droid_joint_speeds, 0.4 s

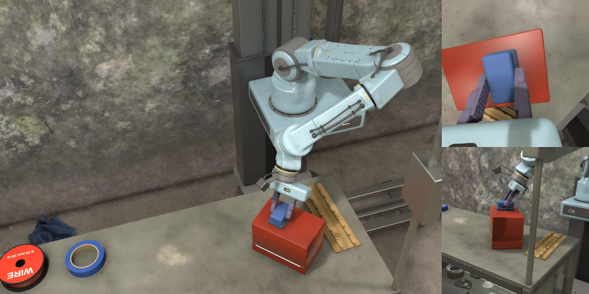R joints -28 65 -73 125 -60 -51 -47, 510 -218 154, 34 -37 -86, -74 -68 0, 35. Torso joints 494. Camera 1366 -521 1250, -71 14 -69, 25 96 -7

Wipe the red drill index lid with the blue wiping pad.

[0.10, -0.01, -0.01, 0.05, 0.09, -0.07, -0.16, 0.64, 0.000]
